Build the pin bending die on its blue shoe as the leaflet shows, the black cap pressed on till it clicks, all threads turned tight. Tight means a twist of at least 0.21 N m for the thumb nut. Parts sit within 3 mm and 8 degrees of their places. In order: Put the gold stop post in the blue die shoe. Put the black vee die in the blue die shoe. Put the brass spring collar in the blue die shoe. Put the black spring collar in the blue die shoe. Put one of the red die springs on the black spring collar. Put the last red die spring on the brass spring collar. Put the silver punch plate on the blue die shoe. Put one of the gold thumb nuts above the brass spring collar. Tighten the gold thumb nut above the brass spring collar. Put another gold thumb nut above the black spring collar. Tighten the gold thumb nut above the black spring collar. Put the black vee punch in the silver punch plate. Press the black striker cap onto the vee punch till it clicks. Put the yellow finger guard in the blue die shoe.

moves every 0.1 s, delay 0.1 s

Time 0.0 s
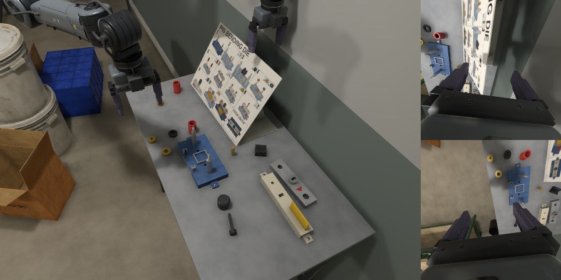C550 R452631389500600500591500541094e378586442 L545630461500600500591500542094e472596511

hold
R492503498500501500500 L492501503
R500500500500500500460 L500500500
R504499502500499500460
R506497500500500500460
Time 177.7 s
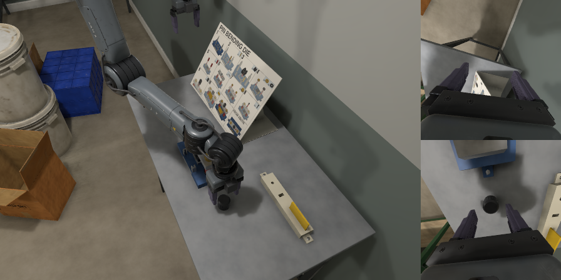C550 R509692355501600499590500543064e438621412 L473656541500600500585500553094e383611547

hold
hold
R500500500
hold
hold
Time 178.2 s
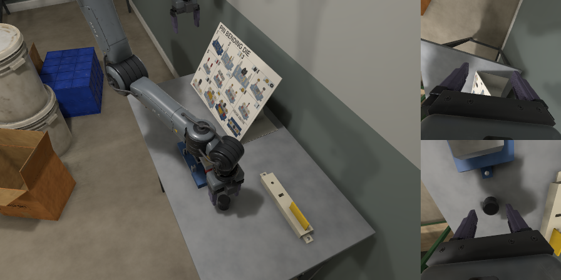C550 R509693355500600500591500542064e440621411 L473656541500600500585500553094e383611547

R500508500
R500516500
R501518500
R501517500500500500483
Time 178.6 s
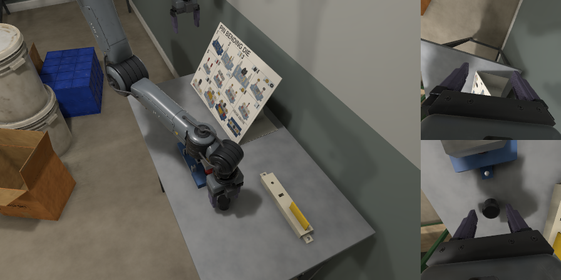C550 R509698355500600500591500542064e441621411 L473656541500600500585500553094e383611547

R500514501
R499510501
hold
R500501499
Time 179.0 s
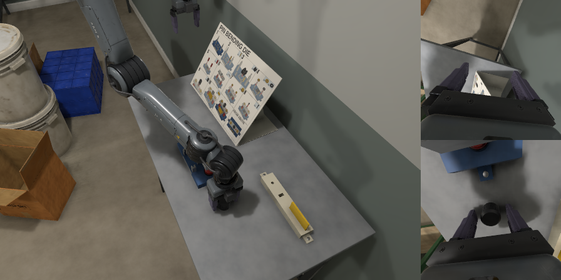C550 R509703355500600500591500542061e442620409 L473656541500600500585500553094e383611547

R500500499500500500475
R500500500
hold
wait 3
R500494500
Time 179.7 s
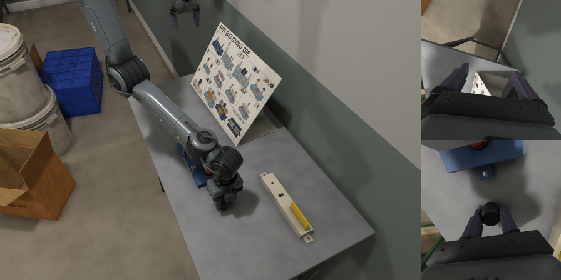C550 R509703355500600500591500542039e442620409 L473656541500600500585500553094e383611547

R500487500500501500500
R500476501500505500500
R499467503500510500500
R497458507500513500500
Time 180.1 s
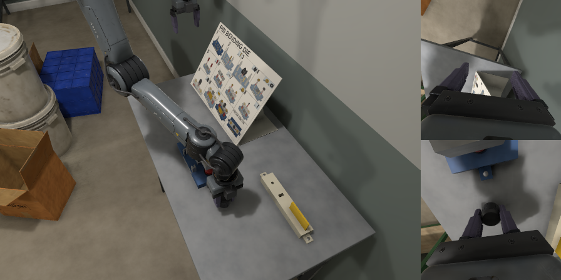C550 R509698355500600500592500539038e441621411 L472656541500600500585500553094e383611547

R495454513500515501500
R491455521500516501500
R489459527501517500500
R485466535501517500500
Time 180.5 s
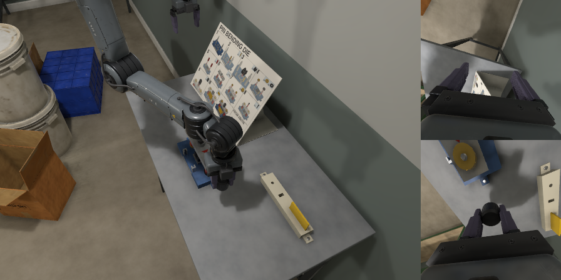C550 R507678361500600499598500518039e435622418 L473656541500600500585500553094e383611547

R483473540500516501500
R481482544500516501500
R480491546500516500500
R480502547501517500500
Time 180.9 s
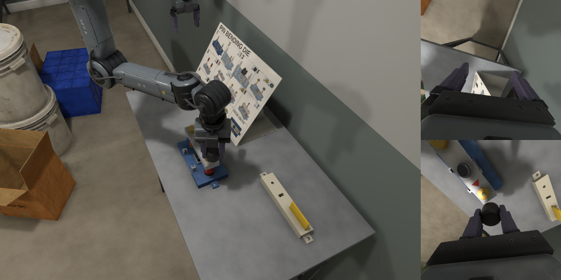C550 R499666378500600499600500492039e422623424 L473656541500600500585500553094e383611547

R481511544501516500500
R486517532500513500500
R492519519500510500500
R497513508
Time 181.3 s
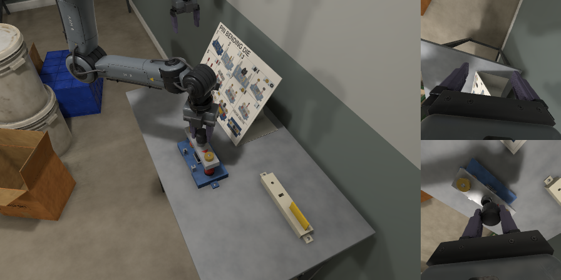C550 R492670396500600499595500469039e407621427 L472656542500600500585500553094e383611547

hold
R500500500500500500500
hold
hold
R502500500494500502500
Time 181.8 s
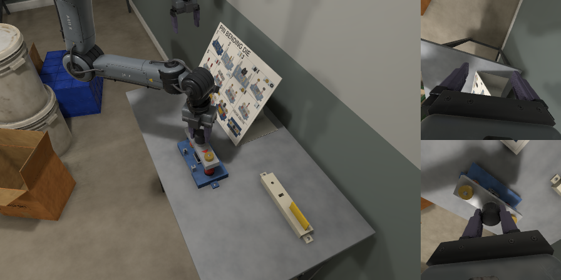C550 R491673398500600500594500465038e406621428 L473656541500600500585500553094e383611547

R502502501488500504500
R500503500491500503500
R499503500
R500502501
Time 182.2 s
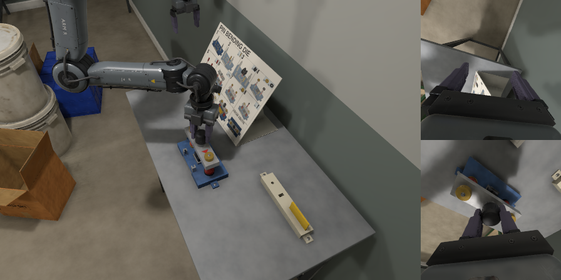C550 R491674398496599488594499465039e404620414 L472656541500600500585500553094e383611547

R499502499
R500501497503500499500
R500501498506500498500
R501501499506500497500
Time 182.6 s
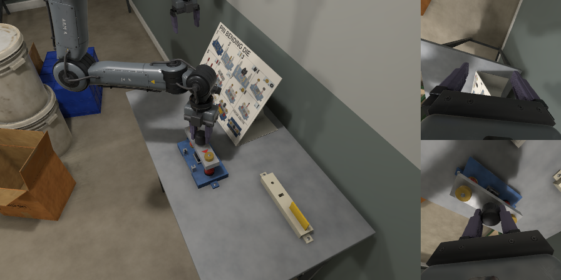C550 R491675398497600491594500465039e404620417 L473656541500600500585500553094e383611547

R500502500506500497500
R500501500504500498500
hold
hold
